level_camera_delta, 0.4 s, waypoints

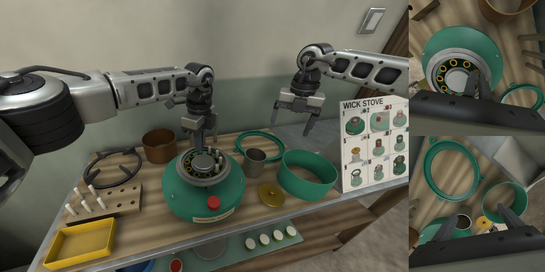R 274 269 427, 0 100 0, 89 0 -45, 90. L -15 307 386, 0 100 0, 46 0 89, 9. Base. Camera 453, 0 58 82, 100 0 0

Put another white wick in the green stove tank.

R500501500499498500500 L500508501499501500498 B500500500
